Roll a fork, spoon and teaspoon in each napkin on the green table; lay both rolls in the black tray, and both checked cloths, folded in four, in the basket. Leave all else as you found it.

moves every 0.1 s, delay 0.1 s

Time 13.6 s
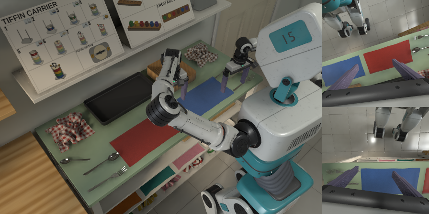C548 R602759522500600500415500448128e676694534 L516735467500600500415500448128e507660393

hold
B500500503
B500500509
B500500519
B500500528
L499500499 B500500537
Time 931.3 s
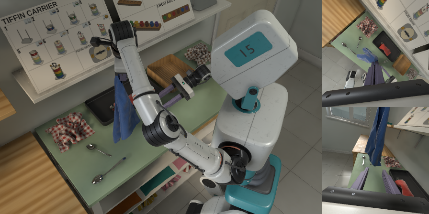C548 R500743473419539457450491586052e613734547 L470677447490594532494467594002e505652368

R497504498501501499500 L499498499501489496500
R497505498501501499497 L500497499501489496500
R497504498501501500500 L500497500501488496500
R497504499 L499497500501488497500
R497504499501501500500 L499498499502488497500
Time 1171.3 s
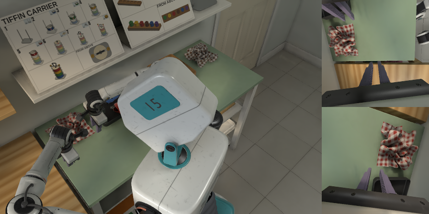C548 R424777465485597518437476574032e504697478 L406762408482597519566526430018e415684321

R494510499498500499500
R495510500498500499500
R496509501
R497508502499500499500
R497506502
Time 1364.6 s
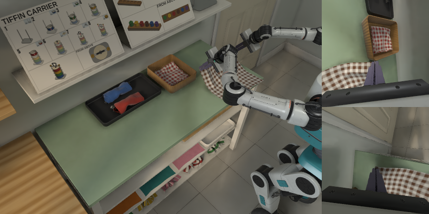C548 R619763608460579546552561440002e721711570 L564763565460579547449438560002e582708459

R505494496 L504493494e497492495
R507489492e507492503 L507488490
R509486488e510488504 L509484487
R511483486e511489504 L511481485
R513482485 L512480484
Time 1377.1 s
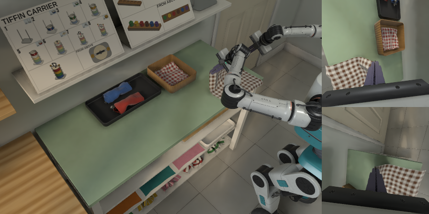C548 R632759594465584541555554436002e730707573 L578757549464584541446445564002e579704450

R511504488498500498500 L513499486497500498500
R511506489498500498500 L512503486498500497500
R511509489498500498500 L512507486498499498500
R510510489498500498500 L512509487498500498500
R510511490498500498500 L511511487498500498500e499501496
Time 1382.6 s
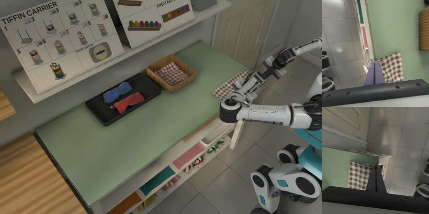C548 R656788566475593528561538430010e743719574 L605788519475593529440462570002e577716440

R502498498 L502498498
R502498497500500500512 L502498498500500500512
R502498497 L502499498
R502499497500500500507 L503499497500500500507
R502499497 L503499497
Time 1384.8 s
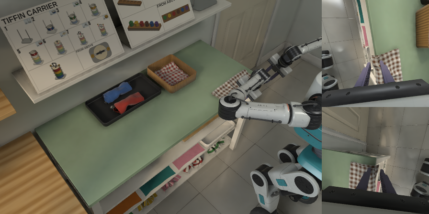C548 R662782565476593530558538428034e746717574 L609782520477593530442462572034e575712442

B507500441
R501500500 B507499438
L500500501 B506499443
B505500455
B503500471
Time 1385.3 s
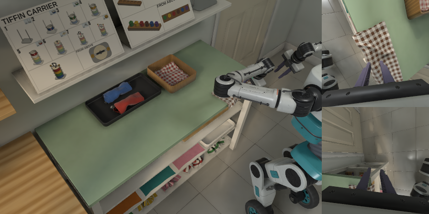C548 R687782575483593534541538417034e770717566 L625782543484593534459463583034e575712474

L499500499
R499500500 L499500498
L499500499500500500500
R499500500
hold
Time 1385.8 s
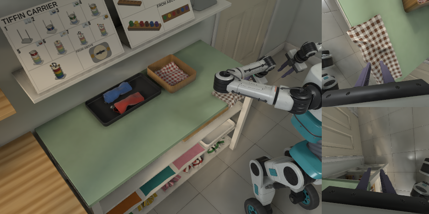C548 R690782576484593534538538416034e775717563 L628782546485593534462463584034e576712481

hold
R500500500500500500503
R499500499501500501500 L500499501500498499500
R498500499502499501500 L500497503499495499500
R497501498504499502500 L500495505499491498500
R495501496506498503500 L501494507499488497500
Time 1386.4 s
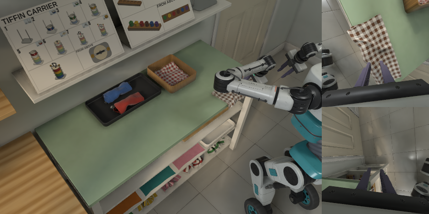C548 R690782576483592536538539417034e775718563 L628781546484593533458463583034e576712482

R494501495507498504500 L501493508499486496500
R493501494508498504500 L501492508498485496500
R492501493509497505500 L501491508498484496500
R492501493510497505500 L501491509498484496497
R492501494510497506500 L500492509498484496500
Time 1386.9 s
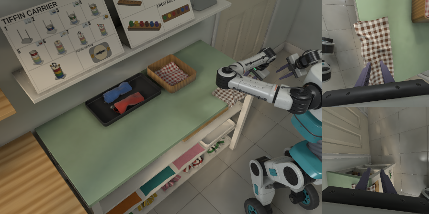C548 R686782573475584547538554425037e775721563 L628777551483595526435469570034e580712488

R491501493510497506503 L501493510499484496500
R491501493510497505500 L502495511500484496500
R491501493510497505500 L503498512499484496500
R492501494510497506500 L503500513499483497500
R492502494510497506500 L503500514500483497500
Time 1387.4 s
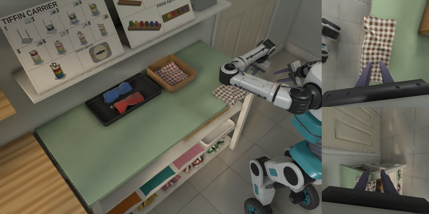C548 R681783569464571561536571439040e772727561 L629774556484597518415477547031e584712494

R492502494510498506500 L503500514500483496500e510500511
R492502494509498506500 L503501514500483496500e510499511
R492503495509497507500 L503501515500483497500e512500513
R492504495509497507500e496513496 L503501515500483497500e511501511
R492503495509498507500e494511496 L504500515500483496500
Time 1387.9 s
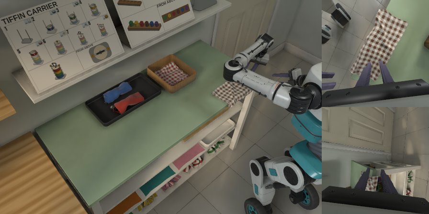C548 R677784566453554570529584455040e770735559 L631775564485598511403483516031e590712501

R492503495509498507503 L504501514500483496500
R493504494509497507500 L504501515500483497500
R493504495510497506500 L504500515500483497500
R493503494510497506500 L504501515500483497500
R493503494509497507500 L503503515500483497500
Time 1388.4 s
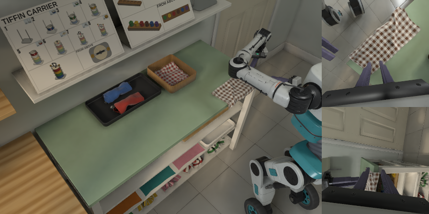C548 R673786563444534576519594472043e767742556 L633775572489599506402490484031e597713507

R493503494509498507500 L503504514499484497500
R493503494509498507500 L502504514499484498500
R493503494509497507500 L502505515498484498500
R493503494508497506500 L502505515498484498500
R495503495507498505500 L502505514499485498500
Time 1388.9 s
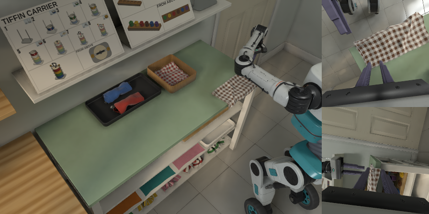C548 R669788560437512577507599490043e764750552 L634777580493600500412494454031e606714513

R496502496505499504500 L501504512499487499500
R497501497504499503500e501508494 L501503509499490499500
R498501498 L501502506500493499500
R500501500501500501500 L501501503
L500500501
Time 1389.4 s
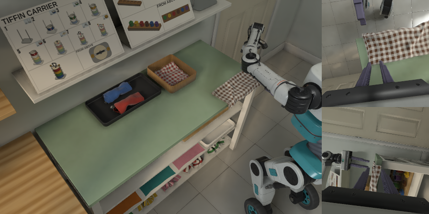C548 R667789558435501576500600500043e762754549 L635779586496600496424495435031e615714517

hold
hold
R497500501499502498504
R495501502498505497510
R492502502497508497500
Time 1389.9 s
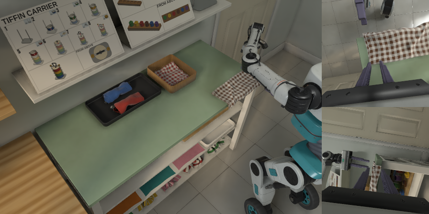C548 R666789558436501577501600499043e762755548 L635779586496600497424495435031e615714517

R490503503496510496513
R491502505496510496500
R492502506496508496500
R493502507497505497500
R494501508498503498500
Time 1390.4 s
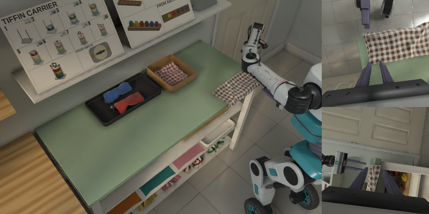C548 R661790560450511586507599492056e753759544 L635779586496600497424495435031e615714517

R494500509498503498500
R494500510498503498500
R494501509499503498500
R495501508499503498500
R497502506
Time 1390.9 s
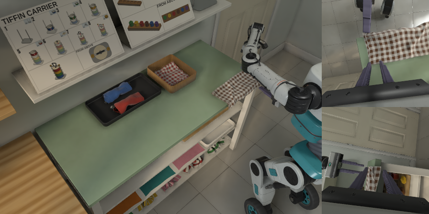C548 R658791565456515588510599488056e749759544 L635779586496600497424495435031e615714517

R498503504
R499503502
R500503500500500500496
R501504499
R501504498500500500492
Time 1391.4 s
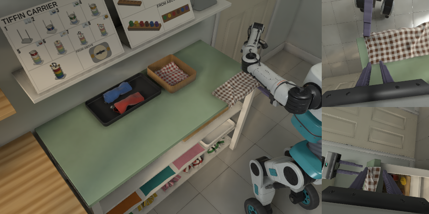C548 R657792567457516589511599487056e748759544 L635779586496600497424495435031e615714517

R501504498
R502503498501500501500
R501502499502500502500
R501502499
hold
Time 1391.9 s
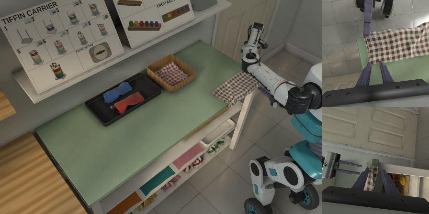C548 R658794566457514589510599489048e748760542 L635779586496600497424495435031e615714517

R500500500500500500497
hold
R500500500
hold
hold
hold
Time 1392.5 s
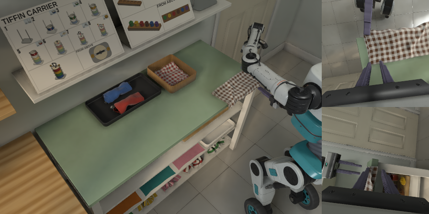C548 R658794566457514589509599489045e748761542 L635779586496600497424495435031e615714517

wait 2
R499499501503500503500
R499498501506500505491
R499497501506500505500
R499496501505500505485
R499496501504500503500
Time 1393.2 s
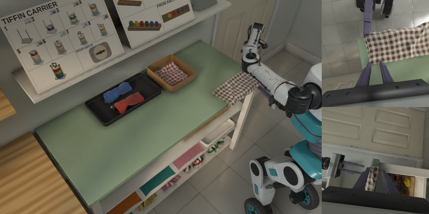C548 R658793567457504590503600497035e747762541 L635779586496600497424495435031e615714517

R500497500502500502495
R500497500501500501500
R500497500501500500493
R500497500
R500497500500500500495
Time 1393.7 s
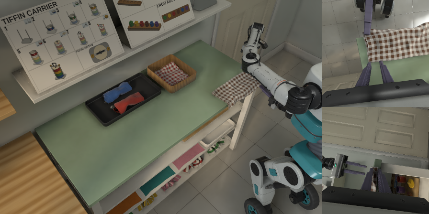C548 R657791567456500590500600500018e747762540 L635779586496600497424495435031e615714517

hold
R500498501500500500496
R501497500
R501497500500500500494
R500497500500500500494
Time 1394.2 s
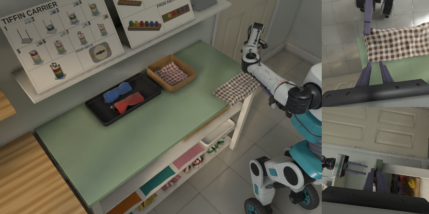C548 R658790567456500590500600500007e747762541 L635779586496600497424495435031e615714517

Re497497503
R500498500
hold
hold
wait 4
L501503501
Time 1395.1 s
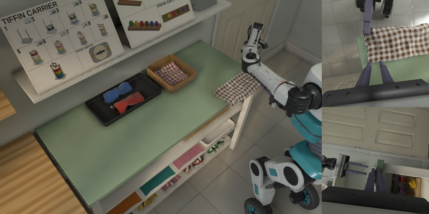C548 R658789567456500590500600500007e747761542 L635779586496600497424495435031e615714517

L503505502
L505508502
L507510502
L507511502
L506510503
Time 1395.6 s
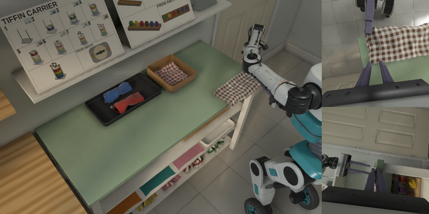C548 R658789567456500590500600500007e747761542 L637782587496600497424495435031e617716518

L505509502
L503508501
L501506501
L500505501
L500504500
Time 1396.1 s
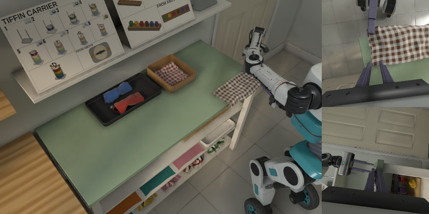C548 R658789567456500590500600500007e747761542 L640787588496600497424495435031e620718519

L501503500
hold
hold
hold
L500501500
hold
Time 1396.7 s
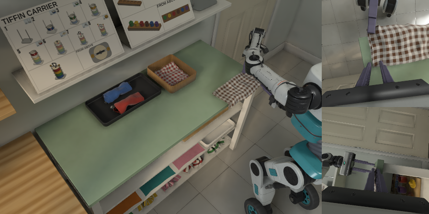C548 R658789567456500590500600500007e747761542 L640788588496600497424495435031e620718519

L500501500
L500501500
hold
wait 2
L500501500
hold
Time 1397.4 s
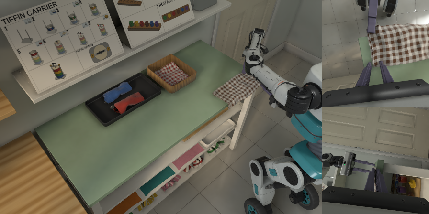C548 R658789567456500590500600500007e747761542 L640789588496600497424495435031e620719519

L500502500
hold
L500501500
L500502500
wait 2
L499502499499500500494
hold
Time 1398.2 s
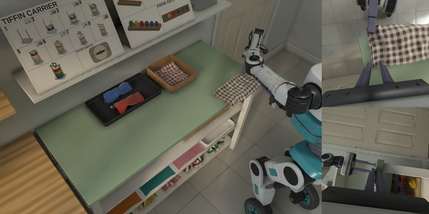C548 R658789567456500590500600500007e747761542 L640789588496600497424495435031e620719519

L498503498500500501490
L497503497
L497502497499500501494
L497502498
L497503498499500500494
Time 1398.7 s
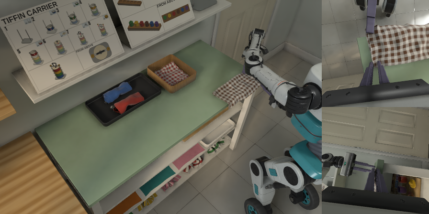C548 R658789567456500590500600500007e747761542 L639789587495600496424494435017e620719518

L496503497
hold
L498503498499499501500
hold
hold
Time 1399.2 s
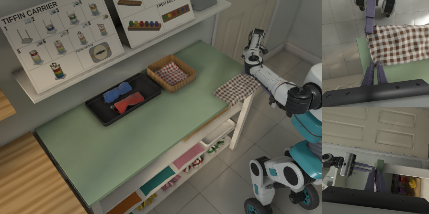C548 R658789567456500590500600500007e747761542 L638789587495600496424493435011e619719518

L498503499500500500496
hold
hold
L498503499499500500504
L499503499500500500490
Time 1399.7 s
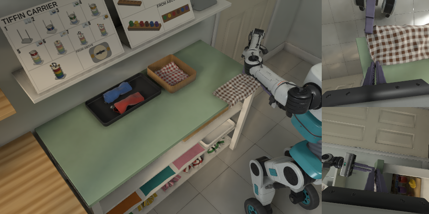C548 R658789566456500590500600500007e747761542 L638789587495600496424493435005e619719518

L499503500500500500503
L499503500500500500495
hold
hold
hold
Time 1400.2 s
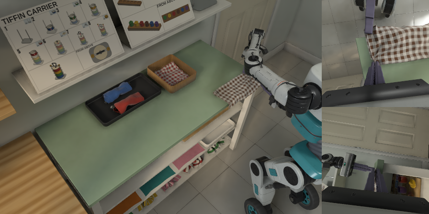C548 R658789567456500590500600500007e747761542 L638789587495600495424493435002e619719518

hold
hold
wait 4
R499499500501500498500 L499501500
R499498500503500496500 L498499500
R499497499505500494500 L497497499501499499500
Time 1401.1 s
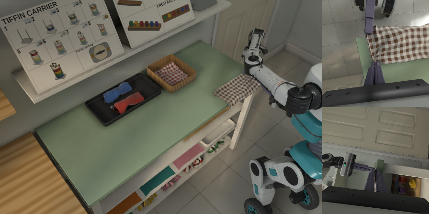C548 R658789567456500590501600501007e747761542 L638789587495600495424493435002e619719518

R498496498507500492500 L497493499502499498500
R497495497510500489500 L497491498502500497500
R496494496512500487500e494501498 L495489497502500497500
R496493496512500486500e498503496 L494488496503500497500
R497494496511501486500e498502497 L493487495503500497500
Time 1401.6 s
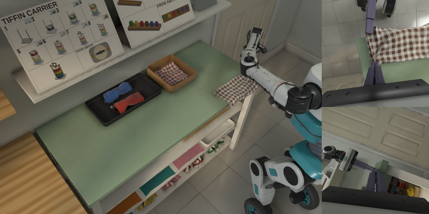C548 R656786565456493589519597517004e744760542 L636785586499600499424498435002e613719516

R497494496511500487500e499502497 L492488493502500498500
R496494495512500487500e501503497 L492489493501500498500
R496493495512500487500e500502498 L492489492501500498500
R495493495512500487500e500501499 L491489492501500499500
R494493494512500486500e501502498 L490489492502500499500
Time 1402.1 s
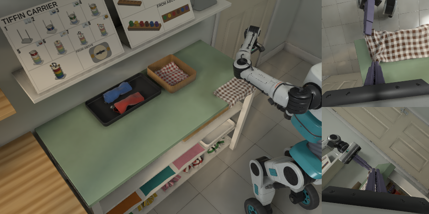C548 R654782563454485587543583536004e744761540 L633778582503600502424504435002e603718511

R494493494512500486500 L491489492502500498500
R494492494511500487500 L491489492501500498500
R494492494511500487500 L491489492501500498500
R494492493512500486500e499498502 L490489492502500498500
R493491492512500486500e503501500 L490489492
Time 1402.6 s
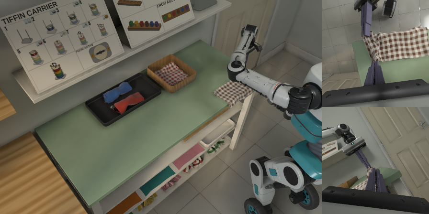C548 R650778560449479583561559552004e742760541 L628773577507600505424508435002e595717505

R492490492511500487500 L490489493501500499500
R491488491511500487500 L490489494502500498500
R489486489511500487500 L488489494
R488485488511500487500 L488489494501499498500
R488484489510500488500 L489489494502499498500
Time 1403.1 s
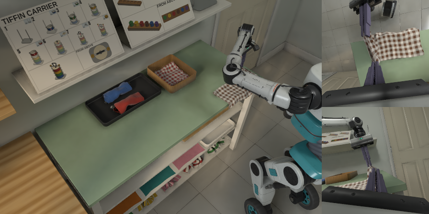C548 R645772556443475578573529562004e740759542 L623767573510599508424513436002e589716499

R488485488509499489500 L488489494502500499500
R487485488508499491500 L489489494501500499500
R487485488507500492500 L490489494501500499500
R487486488506500493500 L489491493502500498500
R487487487505500494500 L489493492502500498500
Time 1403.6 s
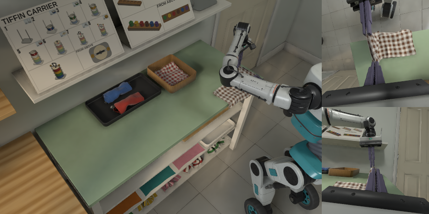C548 R638763550438474574576503565004e735754544 L617761569512599510425516436002e584714494

R486490487505500495500e485494498 L490496492501500498500
R486494488505500495500 L490498492502500498500
R486500488505500495500 L490502492
R486505487505500495500 L490505492502500498500
R486509487505499494500 L490507492
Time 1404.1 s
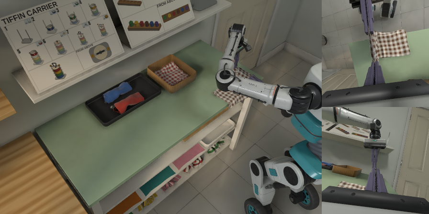C548 R630759543435474572576489564004e727753542 L612759564516598514426521436002e579715486

R485511487505499494500e492507488 L489508492502500498500
R486513487505500493500e495512485 L490509492502500498500
R487514487506500492500 L490509492502500498500
R487515488507500492500 L491509492502500498500e493501484
R487516488508500491500e495507487 L491510492502500498500
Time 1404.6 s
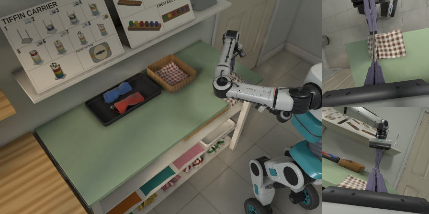C548 R622765536432475569573473562004e722756535 L606764560520597517426526437002e575718478

R488516488508499490500e500510487 L492510492
R489515489508499489500e499508490 L492511492501499498500
R490513490509500489500e499506491 L492511493502499498500
R490512490510500488500e500507492 L491511493502500498500
R491511491511499487500e500503496 L491510493502500499500
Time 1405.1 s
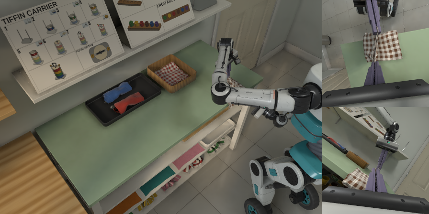C548 R616773531428477565566450556004e720760529 L602770555523595519428530438002e572719469

R492510492511499486500e498499499 L491510494502500499500
R492509492512499486500e500501498 L490510493501500498500
R492509492512500486500e502504496 L490511493501500498500
R493509493511500486500e500502497 L491510493502500499500
R493508493511500486500 L490510493502500499500
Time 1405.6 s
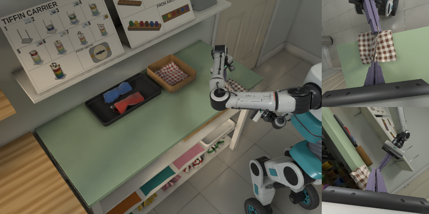C548 R611778527422483561550424542004e720762526 L597776551526594521428534439002e570721462

R494507493512499486500 L490510493
R494507494511499487500e499500500 L491510494501499499500
R497504496507500492500e501502498 L495505497501499499500
hold
L499500500
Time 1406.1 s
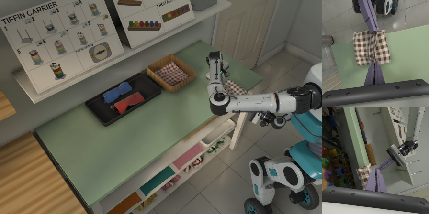C548 R608782524419490558530408526004e719761526 L592781548528593524429536439002e569722457

hold
hold
R500501499501500499500 L498501500
R499502499502500497500 L497503498
R498502497504499495500 L496505497
